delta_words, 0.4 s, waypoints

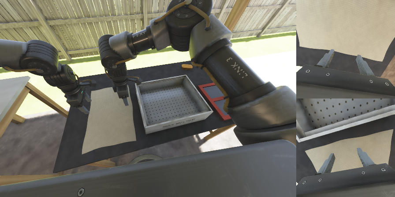R -125 451 341, 1 100 0, 20 0 -98, 70. L -328 455 292, 1 100 -1, 21 -1 -98, 70. Base. Head -8 53. Camera 555, 0 80 60, 100 0 0

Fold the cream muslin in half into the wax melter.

R left 13 down 10 near 2 tipaway 0 L left 14 down 7 away 4 tipaway 0 B500500500
